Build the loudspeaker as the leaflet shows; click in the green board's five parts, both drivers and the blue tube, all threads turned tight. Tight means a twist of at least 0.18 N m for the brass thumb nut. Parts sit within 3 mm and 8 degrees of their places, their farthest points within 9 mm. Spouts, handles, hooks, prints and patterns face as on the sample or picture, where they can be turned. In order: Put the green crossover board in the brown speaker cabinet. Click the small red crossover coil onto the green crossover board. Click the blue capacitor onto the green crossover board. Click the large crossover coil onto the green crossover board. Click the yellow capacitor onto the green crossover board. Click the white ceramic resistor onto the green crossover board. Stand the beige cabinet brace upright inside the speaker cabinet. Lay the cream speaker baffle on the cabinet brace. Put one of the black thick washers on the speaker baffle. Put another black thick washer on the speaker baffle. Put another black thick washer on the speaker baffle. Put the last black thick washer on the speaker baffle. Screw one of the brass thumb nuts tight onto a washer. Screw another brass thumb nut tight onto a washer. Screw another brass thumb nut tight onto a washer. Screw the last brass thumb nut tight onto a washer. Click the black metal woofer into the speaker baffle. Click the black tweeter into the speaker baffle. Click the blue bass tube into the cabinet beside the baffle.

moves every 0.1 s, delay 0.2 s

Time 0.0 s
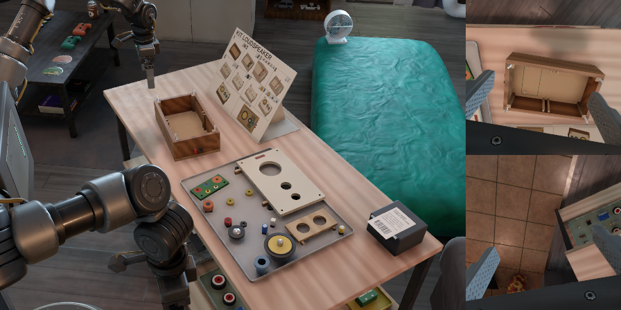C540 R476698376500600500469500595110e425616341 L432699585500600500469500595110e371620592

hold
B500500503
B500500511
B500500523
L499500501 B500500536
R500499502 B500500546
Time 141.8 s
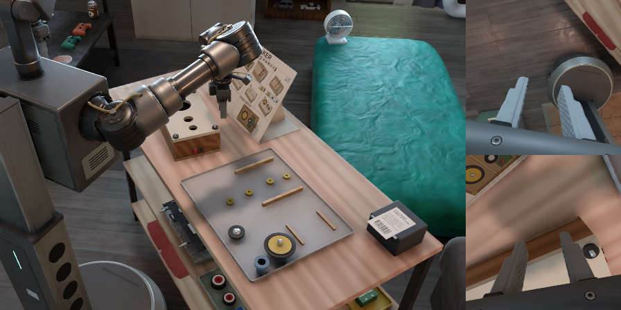C540 R491743600500600501514500401039e505648545 L325712640500600500587500451036e269634619

R537516443499464500500
R537521443500464500500
R537523444500465500500e520522443
R536524444500466500500
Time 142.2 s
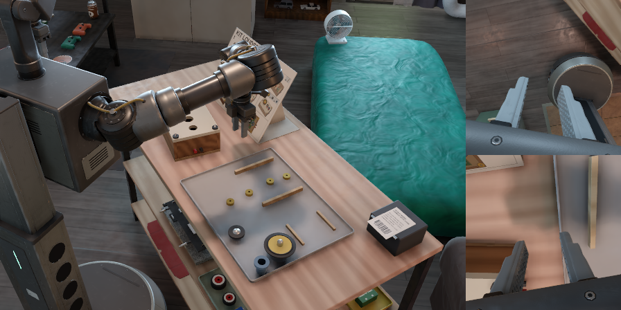C540 R509748575500600500564500423039e519653523 L325712640500600500587500451036e269633619

R536524445499466499500e512525445
R534525447499466499500e508525448
R531525452500469500500e504525455
R523523465500478500500e502522467
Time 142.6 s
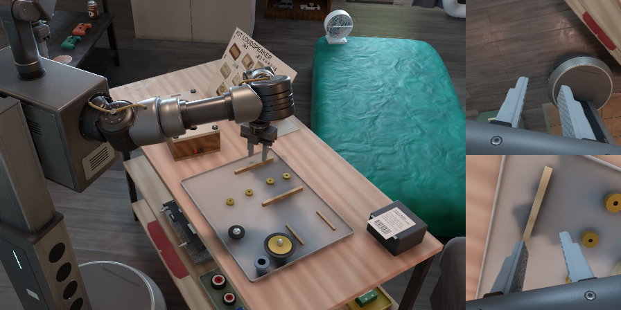C540 R522756556500600501589500454039e526661501 L325712640500600500587500451036e269634619

R514520478500486500500
R506512491
R502505497
hold
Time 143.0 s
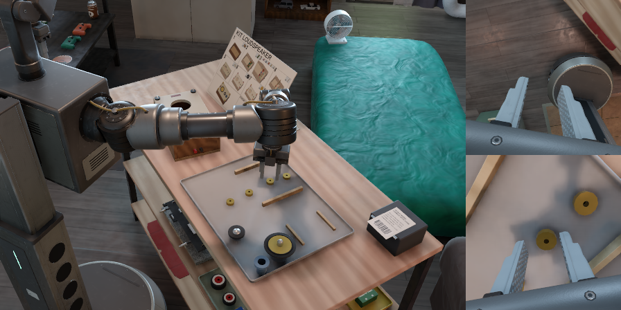C540 R532766541500600500599500485039e528670487 L325712640500600500587500451036e269634619

hold
hold
R500504500
R500508501
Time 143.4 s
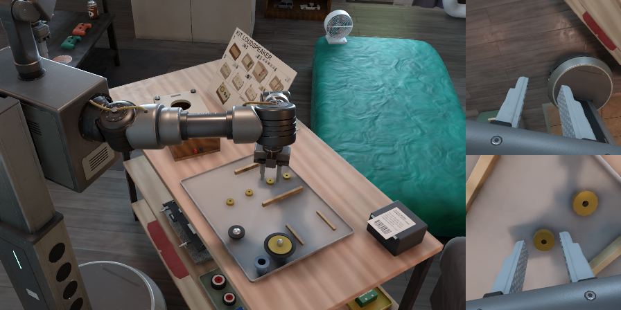C540 R532767541500600500599500487039e528671486 L325712640500600500587500451036e269634619

R500509500
R500508500
hold
R500502500
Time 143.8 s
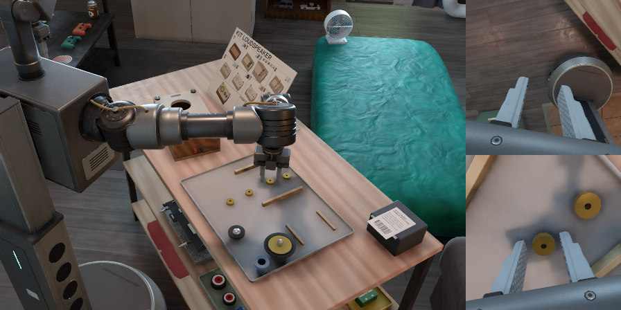C540 R532769541500600500599500486039e528672487 L325712640500600500587500451036e269634619

hold
R500500500500500500492
hold
hold
R500500500500500500492
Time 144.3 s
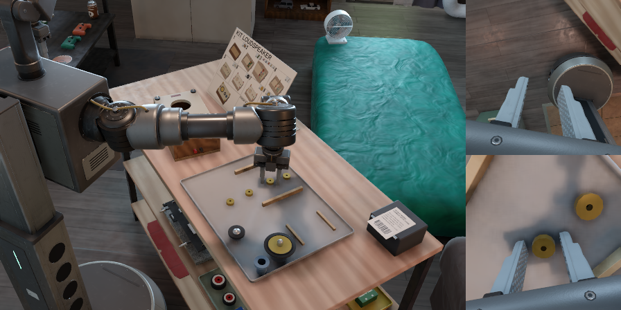C540 R532771541500600500599500487036e528672487 L325712640500600500587500451036e269634619

hold
R500499500500500500492
hold
R500500500500500500492
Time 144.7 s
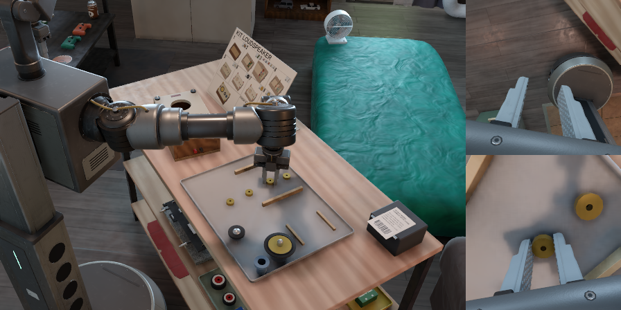C540 R532771541500600500599500487024e528672487 L325712640500600500587500451036e269634619

R500496500
R500489500
R500483500
R499482500
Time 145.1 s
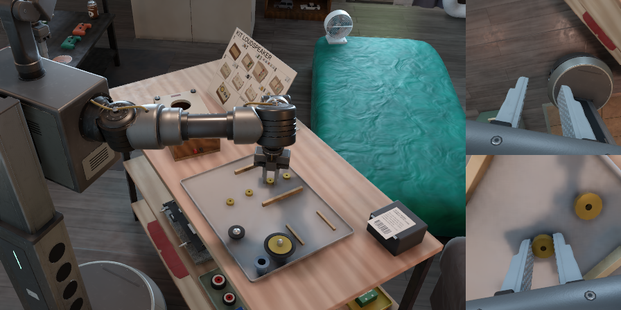C540 R532770541500600500599500487024e528672487 L325712640500600500587500451036e269634619

R499486500
hold
R500498500
hold
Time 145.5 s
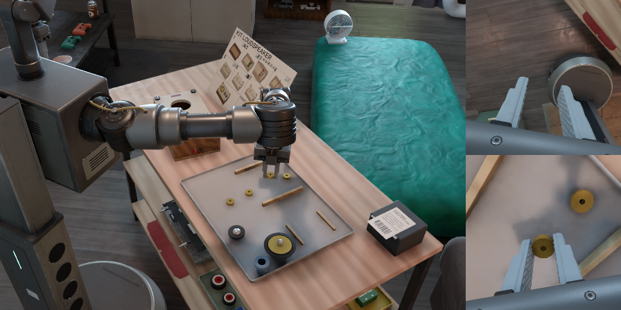C540 R532764541500600500599500487024e527670485 L325712640500600500587500451036e269634619

hold
R493495507500490499500
R486490514500479499500
R476484524500466500500
R470480529499459501500
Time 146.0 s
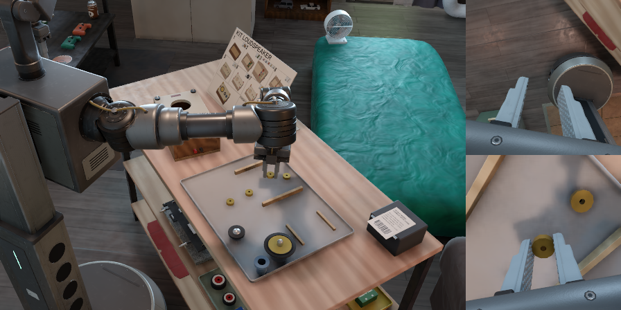C540 R532763541500600500599500490024e527670486 L325712640500600500587500451036e269634619

R466478533500454500500
R466477534500453500500
R466478533500453500500
R466477533500453500500
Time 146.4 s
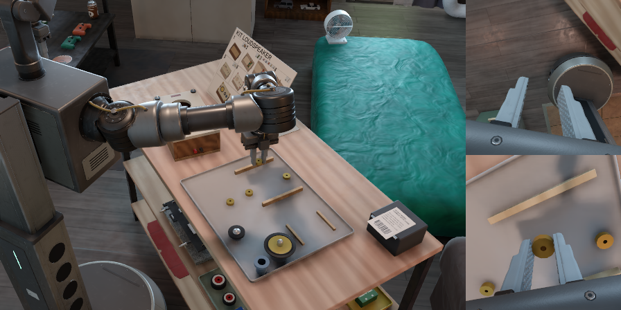C540 R521756552500600500591500541024e527665496 L325712640500600500587500451036e269634619

R466478532500453500500e490479537
R466477533500452501500e487477539
R466477533499452501500e485477539
R466477534500452500500e483479538
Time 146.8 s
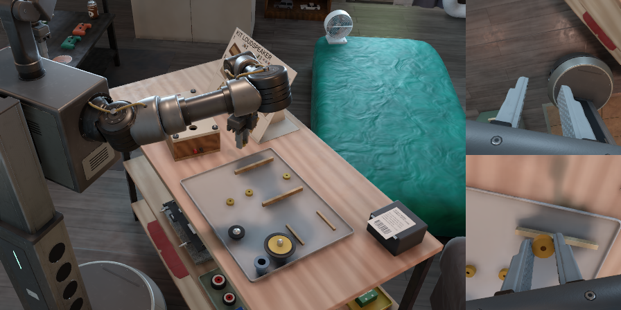C540 R509748562501600500556499583024e524658509 L325712640500600500587500451036e269634619

R466478533500453500500e481480537
R468479531500456500500e478476535
R474482526500463500500e478474528
R481487518500473500500e483481520
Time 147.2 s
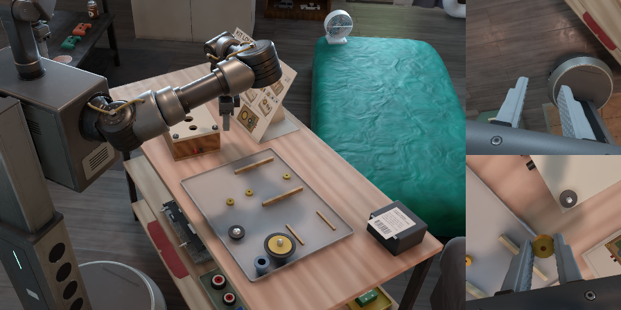C540 R495740575500600500494500600024e517649524 L325712640500600500587500451036e269634619

R490493509500485500500e491490510
R497498503e497496503
R501500500
hold
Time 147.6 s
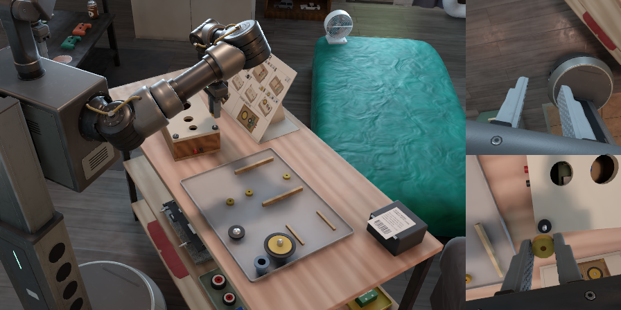C540 R485733584501600500451500587024e510642533 L325712640500600500587500451036e269633619

hold
R499511500
R500522500
R501528500
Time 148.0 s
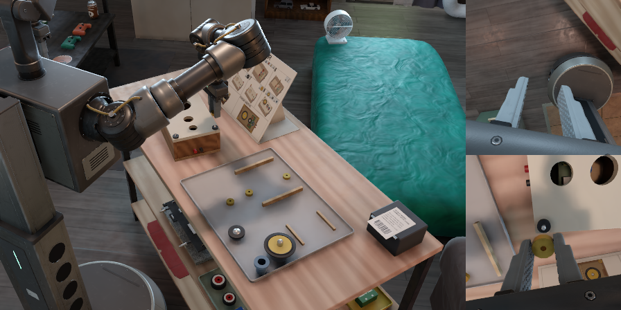C540 R485733585501600500449500586024e510641533 L325712640500600500587500451036e269634619

R501524500
R500518500
R499513500
R500507500
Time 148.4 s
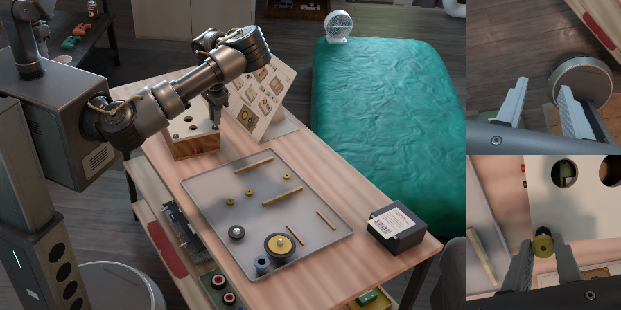C540 R485741585500600500449500586024e511647535 L325712640500600500587500451036e269634619

hold
R500502500
hold
hold
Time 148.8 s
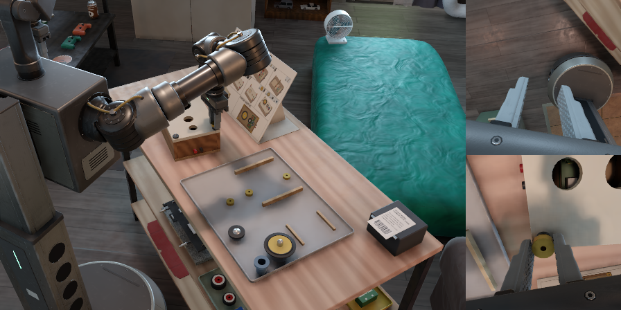C540 R485745585501600500449500586024e511649536 L325712640500600500587500451036e269633619

R500502500500523501500
R500502500500546501500
R500502500501560500500e503508499
R500502500501562500500
R500502500501563500500
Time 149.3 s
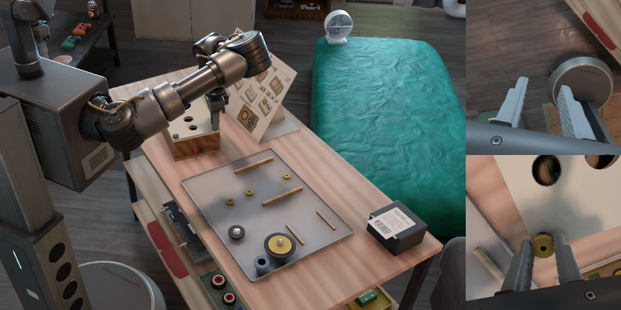C540 R485745585500600500474500597024e512650536 L325712640500600500587500451036e269634619

R500502500500564500500e503507499
R500502500500563500500
R500502500501563500500
R500502500501562500500e500499499
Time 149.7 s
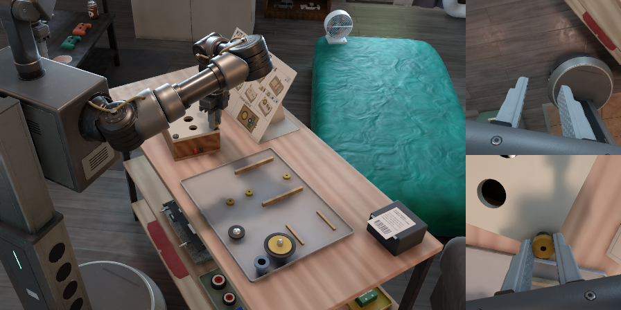C540 R485745585500600500563500578024e513653536 L325712640500600500587500451036e269633619

R500502500500563500500e498495501
R500502500500563500500
R500502500500563500500
R500502500500563500500e501504500
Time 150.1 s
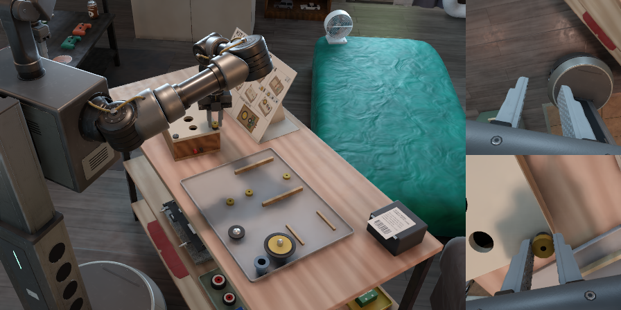C540 R485745585500600500599500517024e513653535 L325712640500600500587500451036e269634619

R500502500500563500500e498496501
R500502500500563500500
R500502500500563500500e500502501
R500502500500563500500
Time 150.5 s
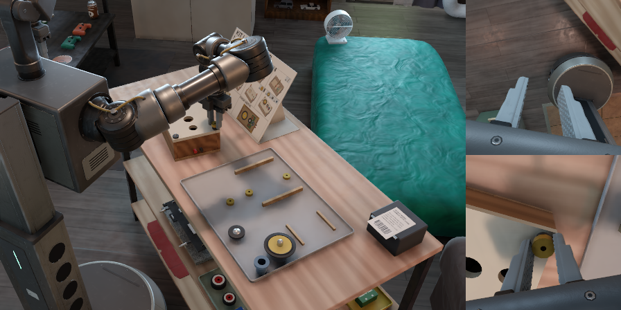C540 R485745585500600500572500430024e513654535 L325712640500600500587500451036e269634619

R500502500500563500500e500498500
R500502500500563500500e498496501
R500502500500562500500
R500502500500562500500
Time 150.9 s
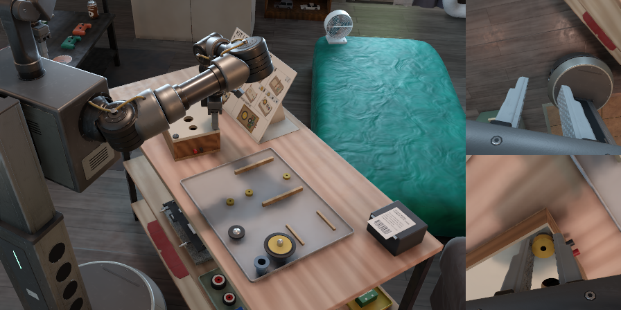C540 R485745585500600500496500400024e513654535 L325712640500600500587500451036e269633619

R500501500500563500500e501505501
R500501500500563500500e498496502
R500501500500563500500
R500501500500563500500e500501500
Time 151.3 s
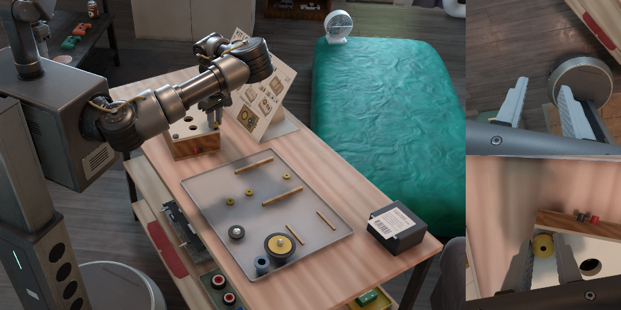C540 R485745585500600500431500428024e513655535 L325712640500600500587500451036e269634619

R500501500500562500500
R500501500500562500500
R500501500500558500510e502504499
R500501500500538500509
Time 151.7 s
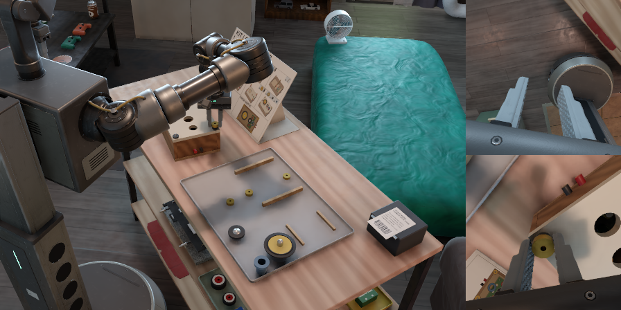C540 R485745585500600500401500513024e513654535 L325712640500600500587500451036e269634619

R500501500500517500500
hold
R500500500500497500500
R500499499500477500500
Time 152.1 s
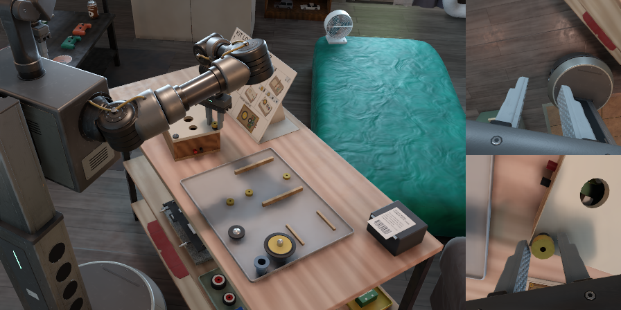C540 R485746585500600500416500555033e514656535 L325712640500600500587500451036e269633619

R500498500500455500500
R500498500500441500500
R500499500500438500500e497492501
R500500500500438500500
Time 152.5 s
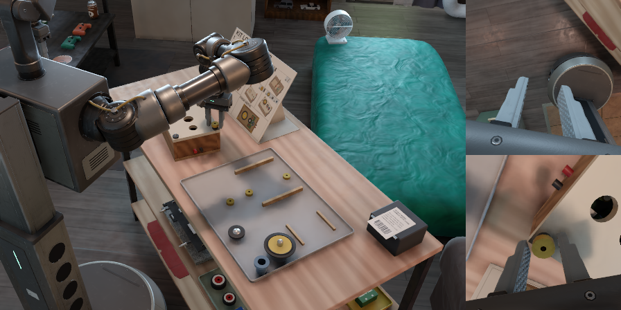C540 R485745585500600500404500529033e514655535 L325712640500600500587500451036e269633619

R500500500500438500500
R500500500500438500500e497494502
R500500500500437500500
R500500500500438500500e497491501
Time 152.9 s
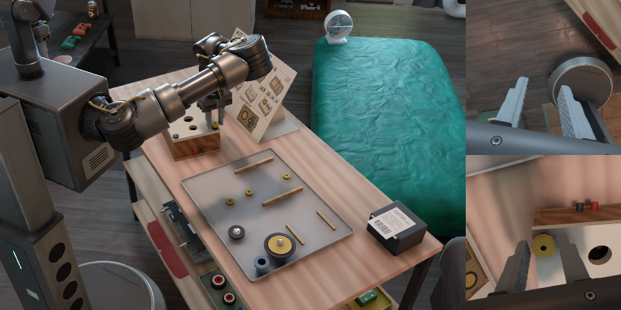C540 R485745585500600500414500449033e513653535 L325712640500600500587500451036e269634619

R500500499500438500500
R500500499500438500500
R500500500500438500500e497491500
R500500500500439500500
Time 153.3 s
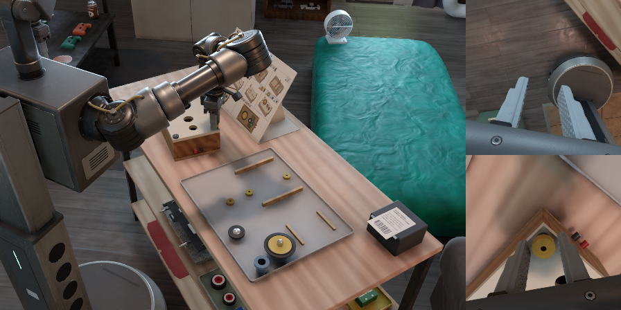C540 R485745585500600500491500400033e512650536 L325712640500600500587500451036e269633619

R500499500500438500500
R499500500500438500500e501503500
R500499500500437500500
R501500500500438500500
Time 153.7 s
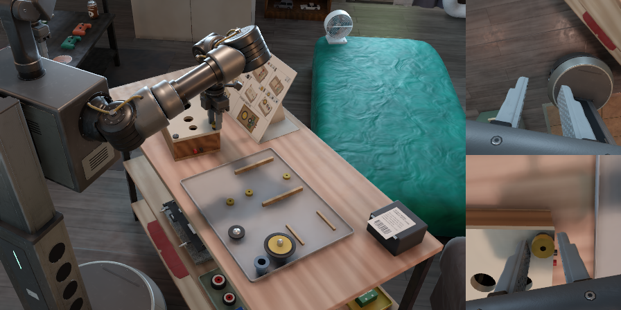C540 R485745585500600500567500426033e510647536 L325712640500600500587500451036e269634619

R501500500500437500500
R500500500500438500500e501503500
R499500500500438500500
R500500500500438500500
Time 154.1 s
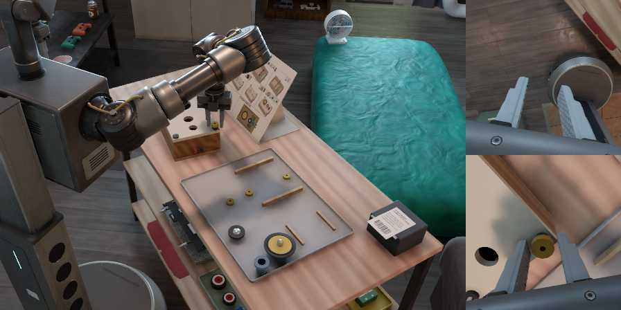C540 R485745585500600500600500500033e510647536 L325712640500600500587500451036e269633619

R500500500500437500500
R500500499500438500500e501502499
R500500500500438500500
R500500500500438500500
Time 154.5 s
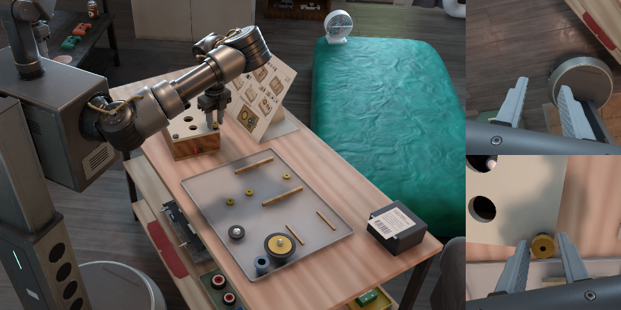C540 R485745585500600500567500574033e510647536 L325712640500600500587500451036e269633619

R500500500500439500500
R500500500500445500500
R500499500500455500500
R500499500500472500500
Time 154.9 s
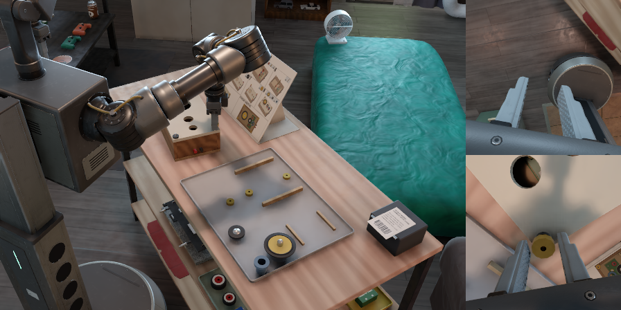C540 R485745585500600500492500600033e510647536 L325712640500600500587500451036e269634619

R500500499
hold
R500500500500500500492
R500500500
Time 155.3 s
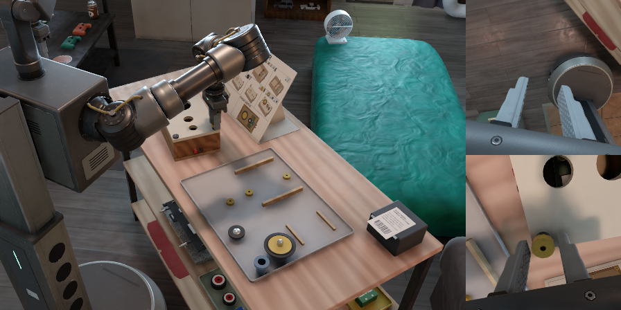C540 R485745585500600500459500591033e510646536 L325712640500600500587500451036e269634619

hold
R500500500500501500492
hold
hold
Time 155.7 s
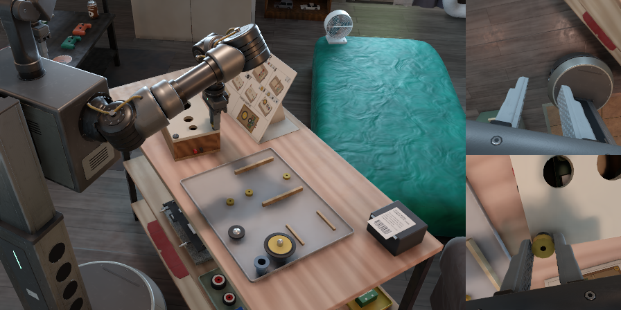C540 R485745585500600500459500591024e510646536 L325712640500600500587500451036e269634619

hold
R500500500500500500492
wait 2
R500500500500523500500e499499501
R500500500500546500500
R500500500500560500500
R500500500500561500500
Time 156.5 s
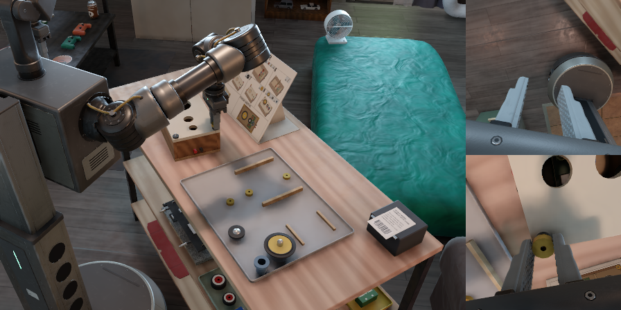C540 R485745585500600500468500595023e510646536 L325712640500600500587500451036e269634619

R500500500500562500500
R500500500500562500500e503506499
R500500500500562500500
R500500500500562500500
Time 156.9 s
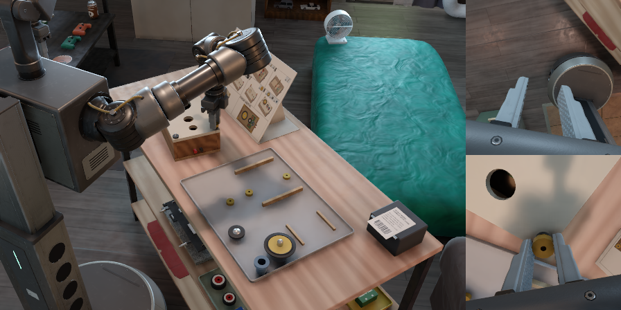C540 R485745585501600500547500588023e511649536 L325712640500600500587500451036e269634619

R500500500500563500500
R500500500501562500500e503505498
R500500500501561500500
R500500500501562500500
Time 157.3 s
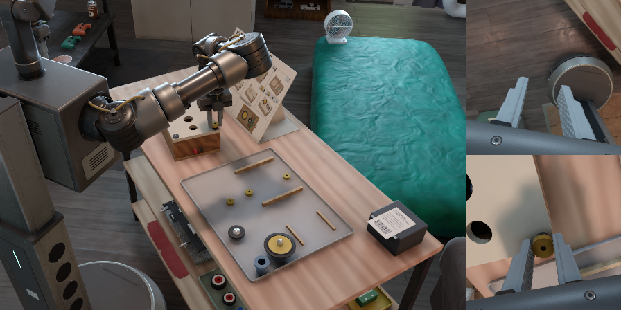C540 R485745585500600500594500534023e512652536 L325712640500600500587500451036e269634619

R500500500500562501500
R500500500500563501500e500499499
R500500500500562500500e498493500
R500500500500562499500
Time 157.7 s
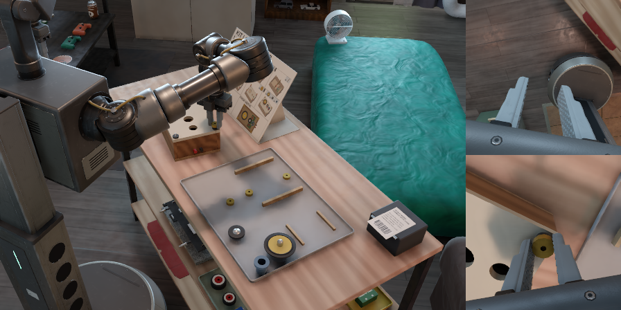C540 R485745585500600500583500445023e513654535 L325712640500600500587500451036e269633619

R500500500500562500500
R500500500500562500500e502505499
R500500500500562500500e498495501
R500500500500562500500
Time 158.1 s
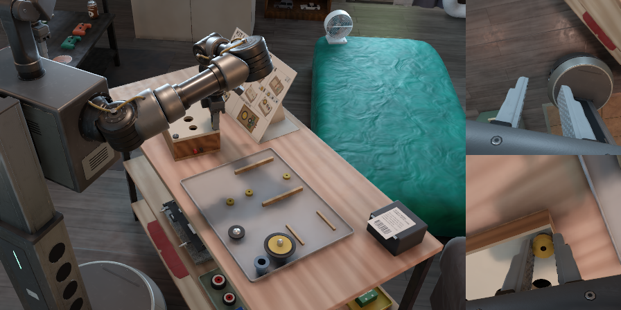C540 R485745585500600500525500403023e513654535 L325712640500600500587500451036e269634619

R500500500500562500500e500499500
R500500500500563500500
R500500500500562500500e499499501
R500500500500562500500e498496501
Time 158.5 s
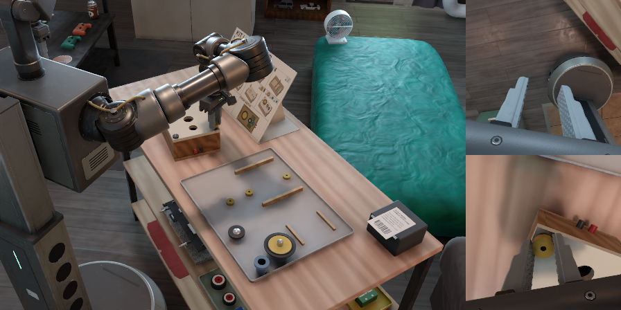C540 R485745585500600500437500423023e513654535 L325712640500600500587500451036e269634619

R500500500500562500500
R500500500500561500500
R500500500500556500500e501504500
R500500500500548500510
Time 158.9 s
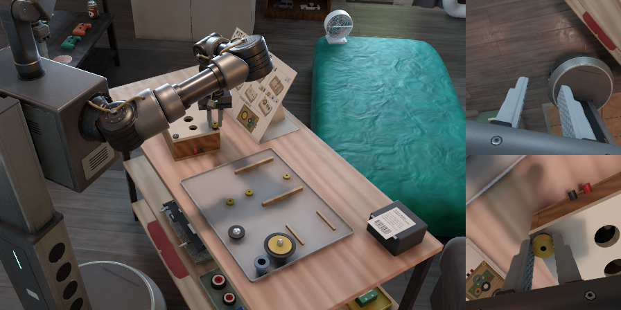C540 R485745585500600500400500495023e513653535 L325712640500600500587500451036e269634619

R500500500500531500500
hold
hold
R500500500500496500500
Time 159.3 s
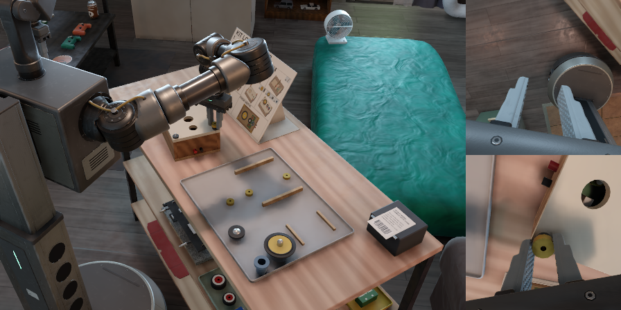C540 R485745585500600500417500555030e514655535 L325712640500600500587500451036e269634619

R500500500500477500500
R500500500500455500500
R500500500500441500500e497492501
R500500500500438499500
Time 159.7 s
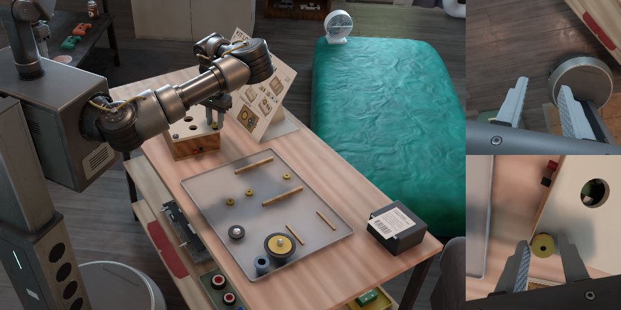C540 R485745585500600500412500548033e514655535 L325712640500600500587500451036e269634619

R500499500500438499500
R499499499500438500500e498492500
R500500499500438500500
R500500500500438500500
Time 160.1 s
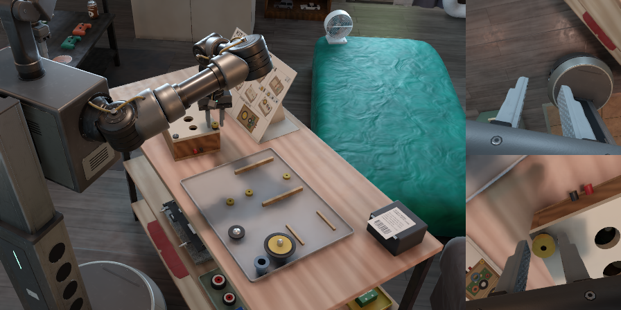C540 R485745585500600500404500471033e513653536 L325712640500600500587500451036e269634619

R500500500500438500500e497493501
R500500500500438500500
R500500500500438500500
R500500500500438500500e496492502
